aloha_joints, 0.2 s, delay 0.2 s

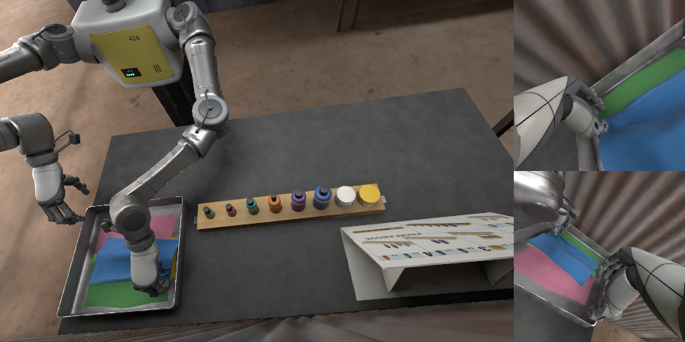R joints 95 55 -78 98 -112 72 -111, 668 -108 148, 4 0 -100, 100 -1 4, 69, tips 12 8 134, 25 93 135, 7 93 135, -11 94 132. L joints 75 26 -62 61 48 -67 52, 867 95 39, 0 0 -100, -100 1 0, 19, tips 16 -33 134, 25 -68 136, 7 -68 135, -11 -69 132. Torso joints 631. Base. Camera 983 454 759, -50 -7 -86, 8 99 -12
[1.308, 0.457, -1.076, 1.066, 0.830, -1.171, 0.901, 0.18, 0.016, -0.033, 0.134, 0.025, -0.068, 0.136, 0.007, -0.068, 0.135, -0.011, -0.069, 0.132, 1.657, 0.964, -1.364, 1.711, -1.958, 1.259, -1.943, 0.67, 0.012, 0.008, 0.134, 0.025, 0.093, 0.135, 0.007, 0.093, 0.135, -0.011, 0.094, 0.132, 0.631, 0.000, 0.000, 0.000]

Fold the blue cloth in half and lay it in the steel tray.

[1.326, 0.434, -1.079, 1.003, 0.839, -1.150, 0.875, 0.27, 0.015, -0.028, 0.134, 0.025, -0.072, 0.136, 0.007, -0.073, 0.135, -0.011, -0.072, 0.132, 1.657, 0.964, -1.364, 1.711, -1.958, 1.259, -1.944, 0.67, 0.011, 0.008, 0.133, 0.025, 0.093, 0.135, 0.007, 0.093, 0.135, -0.011, 0.093, 0.132, 0.631, 0.000, 0.000, 0.000]
